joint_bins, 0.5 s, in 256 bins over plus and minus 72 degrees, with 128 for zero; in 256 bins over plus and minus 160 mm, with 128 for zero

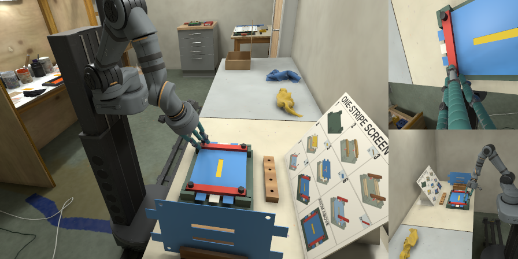R joints 83 -58 36 130 62 39 -134, 416 -144 69, 25 46 -85, 55 -79 -26, 31. Torso joints 771. Base. Camera 583 -860 572, -22 83 -52, 97 22 -7

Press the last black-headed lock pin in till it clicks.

123 130 120 130 122 129 138 61 128 128 128 128
